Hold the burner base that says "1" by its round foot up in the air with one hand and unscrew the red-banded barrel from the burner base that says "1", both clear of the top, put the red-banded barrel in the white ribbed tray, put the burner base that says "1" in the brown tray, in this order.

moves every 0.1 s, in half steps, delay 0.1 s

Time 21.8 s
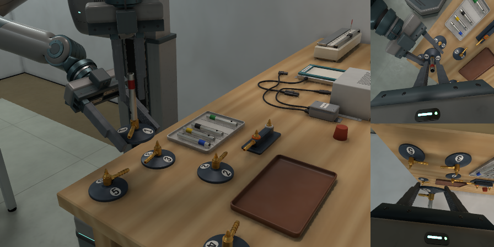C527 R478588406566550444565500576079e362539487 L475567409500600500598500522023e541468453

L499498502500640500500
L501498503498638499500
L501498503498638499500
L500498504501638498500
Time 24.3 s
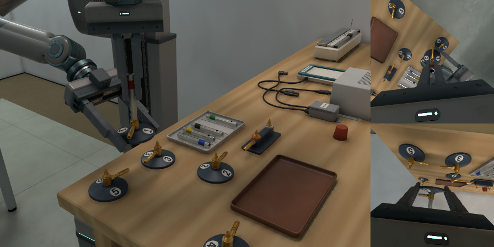C527 R478588406566550444565499576079e362539487 L475567409500600500401500484012e548483450

L498496504498366499500
L498496504500362500500
L499496502499360502500
L499496502497360501500
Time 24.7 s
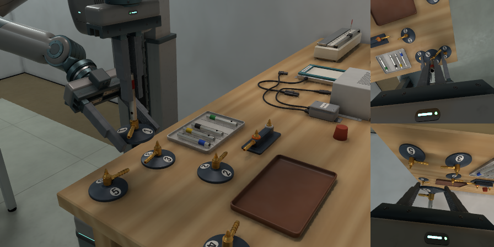C527 R478588406566550444565500576079e362539487 L475567409501600500439500421012e547480451

L499496502497360501500
L499496502497362501500e488480503
L499496502497362501500
L499496502497362501500
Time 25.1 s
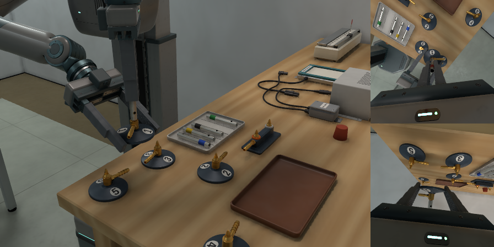C527 R478588406566550444565500576079e362539487 L475567409501600500518500402012e545475452

L499496502496360500500
L499496502496360500500
L497496501496360500500
L500496500496362500500
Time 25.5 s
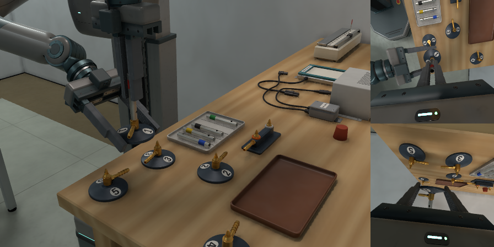C527 R479588406566550444565500576079e362539487 L475567409500600501585500447012e542470453

L500496500498362499500
L500496500498362499500
L499496502498360499500
L499496502496360498500
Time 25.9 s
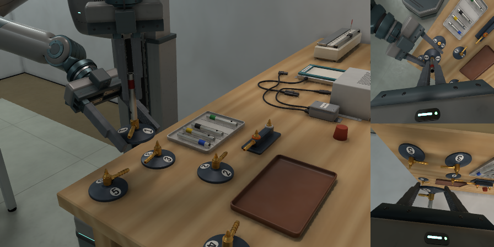C527 R479588406566550444565499576079e362539487 L475566409500600501596500527012e538463454

L499496502496362498500
L499496502498362499500
L501496503498362499500
L502496501498360499500
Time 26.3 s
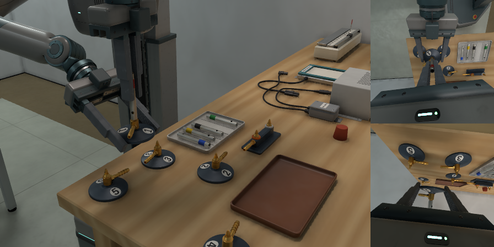C527 R479588406566550444565499576079e362539487 L475566409500600501553499585012e531455456

L501496503496364498500
L499496502496398498500
L499496502496444498500
hold
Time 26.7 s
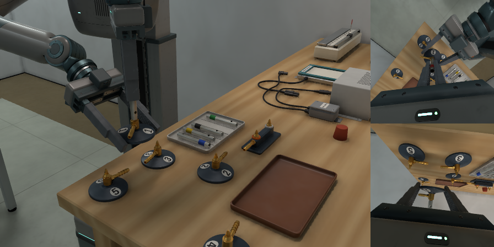C527 R479588406566550444565500576079e362539487 L475566409500600501468499595012e521447459

L502498501498496499500
hold
L499496502498500499511
L499496502
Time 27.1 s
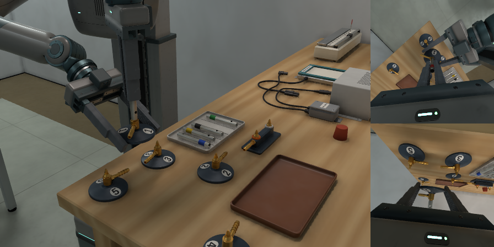C527 R479588406566550444565500576079e362539487 L475566409500600501459499591012e520446459

hold
hold
L500498504500504500500
L500498504500538500500e541534484
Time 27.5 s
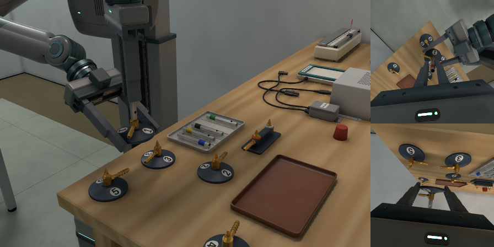C527 R478588407566550444565500576079e362539487 L475566409500600500460500591023e520445459

L498498504500584500500
L499498502500618500500
L502498501500634500500
L499496502500638500500
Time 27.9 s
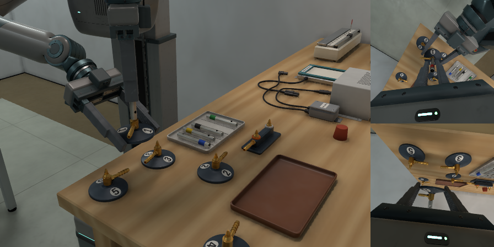C527 R479588406566550444565500576079e362539487 L475566409500600500498500600023e528452457

L498498504500638500500
L498498504500638500500
L501498503501638498500
L499498502500638500500
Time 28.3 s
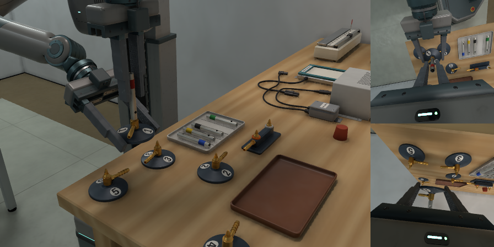C527 R478588406566550444565500576079e362539487 L475566409500600500572500569023e537461455

L499498502500638500500
L498498504500640500500
L498496504498640499500
L500498504499640497500
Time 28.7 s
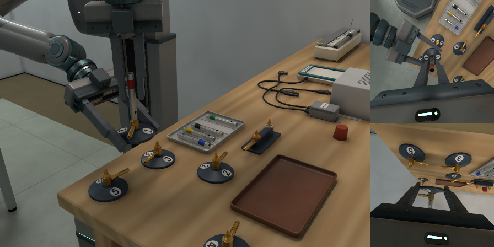C527 R478588406566550444565500576079e362539487 L475566409500600500600500493023e542469453

L499498502500638500500
L501498503501638498500
L499498502500638500500
L498496504500636500500
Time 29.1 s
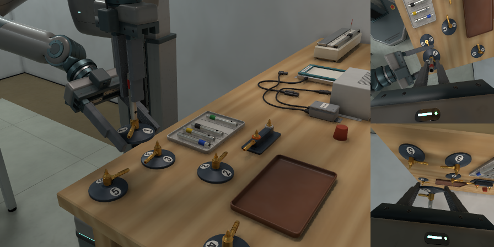C527 R478588406566550444565500576079e362539487 L475566409500600500569500428023e545475452

L498496504500632500500
L501496503501630498500
L499498502500632500500
L501498503500636500500
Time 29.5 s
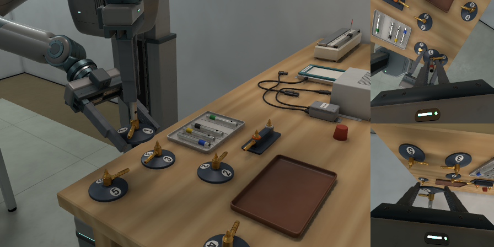C527 R478588406566550444565500576079e362539487 L475566408500600500486500401023e546478451

L498498504500638500500
L499496502498640499500
L498498504498638499500
L501498503500610500500
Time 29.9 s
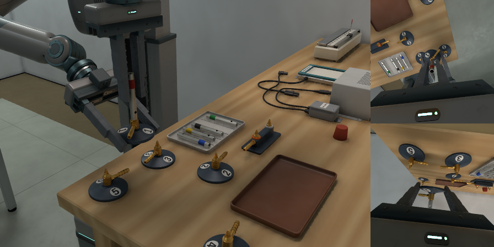C527 R479588406566550444565500576079e362539487 L475566408500600500418500443023e547481450

L498498504500564500500
L499496502500526500500
L498496504
hold
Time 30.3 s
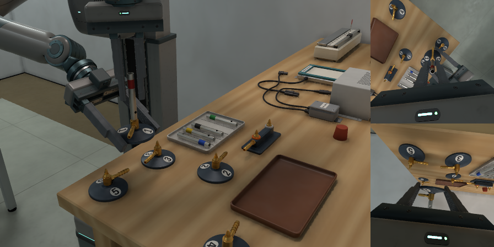C527 R479588406566550444565500576079e362539487 L475566408500600500401500489023e548483450

L500498504500500500477
hold
hold
hold
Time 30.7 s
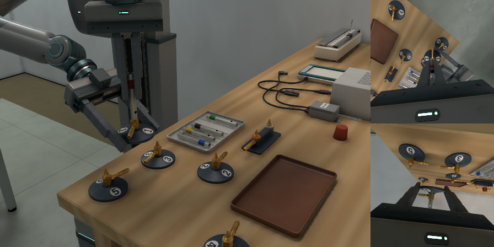C527 R479588406566550444565500576079e362539487 L475566408500600500401500489013e548483450

hold
L498498504500470500500
L498498504500426500500e495496497
L498496504500386500500
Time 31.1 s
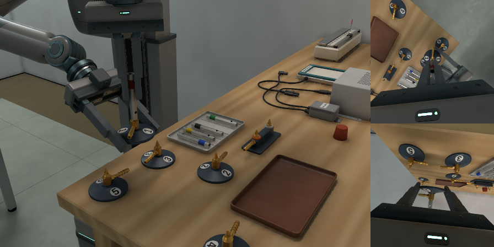C527 R478588406566550444565500576079e362539487 L475566408500600500402500481012e548483450

L498496504500368500500
L498496504500362500500
L498498504499362502500
L499498502497360501500e490484502
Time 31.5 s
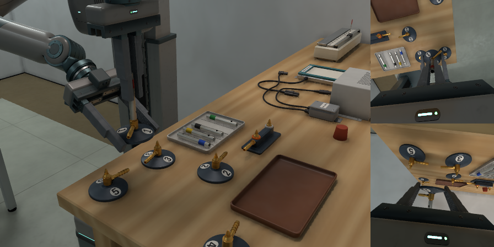C527 R478588406566550444565500576079e362539487 L476566409501600500444501417012e547480451

L499496502497360501500
L497496501497360501500
L497496501497362501500
L497496501497362501500
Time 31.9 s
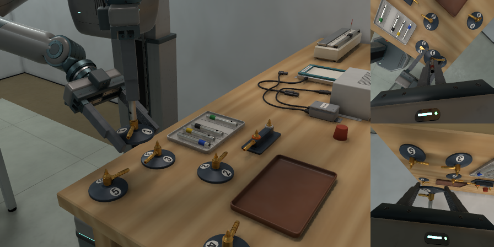C527 R478588406566550444565500576079e362539487 L476566409501600501524501403012e545476452

L498496499496362500500
L498496499496360500500
L499496497496360500500
L499496497496360500500
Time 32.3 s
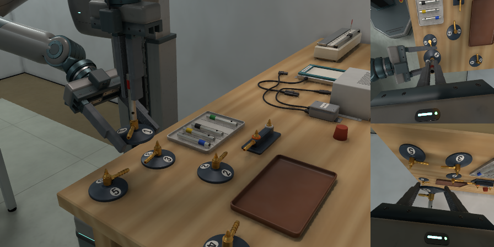C527 R478588406566550444565499576079e362539487 L475566409500600501588500452012e542470453

L499496497496360498500e473464505
L498496499496362498500
L498496499496362498500
L500496500496362498500
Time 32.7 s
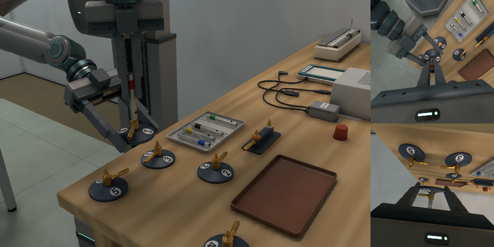C527 R479588406566550444565499576079e362539487 L475566409500600501597500523012e539464454

L500496500496360498500
L500496500496360498500
L500498500496360498500
L500498500496362498500
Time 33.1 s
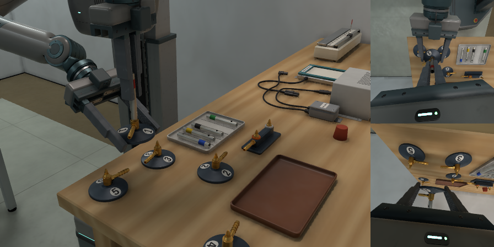C527 R479588406566550444565500576079e362539487 L475566409500600501538499592012e532456456

L500496500496362498500
L500496500496390498500
L500496500496434498500
hold
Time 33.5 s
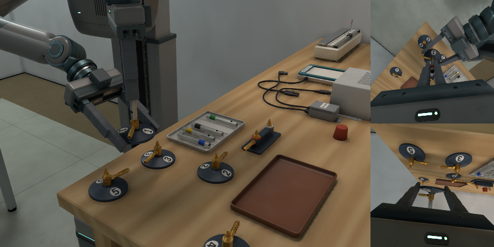C527 R479588406566550444565500576079e362539487 L475566409500600501470499595012e522447459

L502498501
hold
L501498503498500499511
L499496502
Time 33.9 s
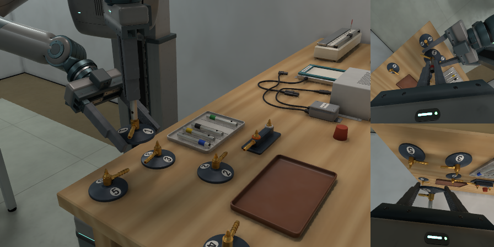C527 R479588406566550444565500576079e362539487 L475566409500600501460499591017e520446459

L499496502498502499500
L498498504498528499500e525522490
L500498504498568499500
L500498504500606500500
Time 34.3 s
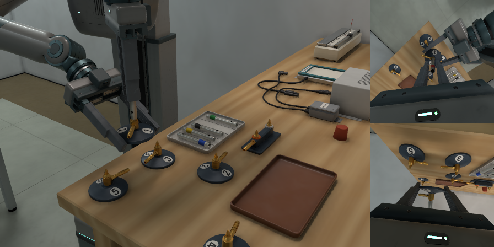C527 R478588407566550444565499576079e362539487 L475566408501600500463500593023e521446459

L501498503500628500500
L499498502500636500500
L499498502500638500500
L498498504500638500500
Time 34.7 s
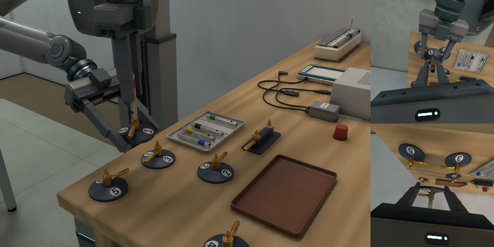C527 R479588406566550444565500576079e362539487 L475566408500600499541500591023e532455456

L500498504501638498500
L500498504501638498500
L499498502501640498500
L498498504500640500500
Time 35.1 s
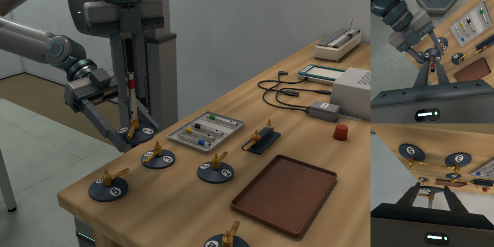C527 R478588406566550444565500576079e362539487 L475566409501600500595500531023e539464454

L499498502500638500500
L500498504500638500500
L500498504501638498500
L498498504501638498500
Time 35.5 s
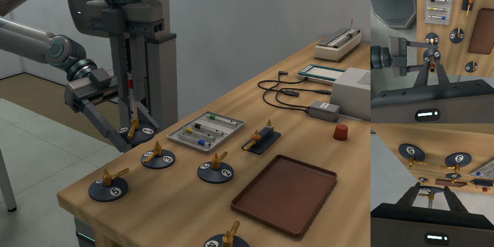C527 R479588406566550444565500576079e362539487 L475566409500600500587500450023e543471453

L499498502500640500500
L499498502500640500500
L501498503500640500500
L500496504498638499500
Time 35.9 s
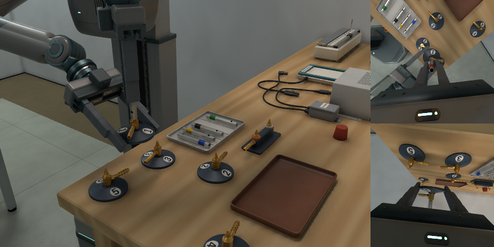C527 R478588406566550444565500576079e362539487 L475566408500600500521500402023e545476451

L498496504500638500500e508528493
L498498504500638500500
L499498502500638500500
L499498502500638500500
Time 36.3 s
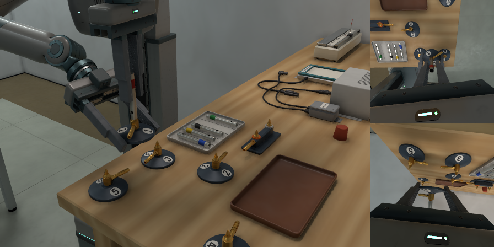C527 R478588406566550444565500576079e362539487 L475566409500600500451500413023e547481451

L500498504500640500500
L498498504500638500500
L498498504500634500500
L498498504498602499500
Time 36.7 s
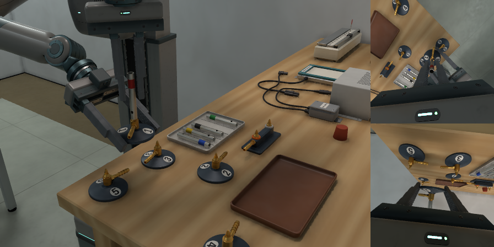C527 R478588406566550444565500576079e362539487 L475566409500600500401500488023e548483450

L500498504498560499500
hold
hold
L499496502
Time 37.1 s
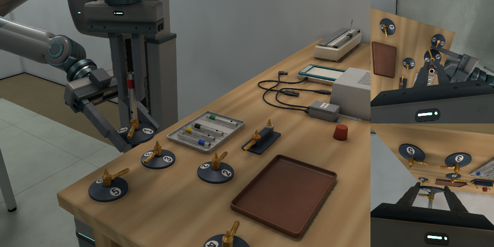C527 R478588406566550444565500576079e362539487 L475567409500600499403501524023e548484450

L499496502500500500477
hold
hold
hold
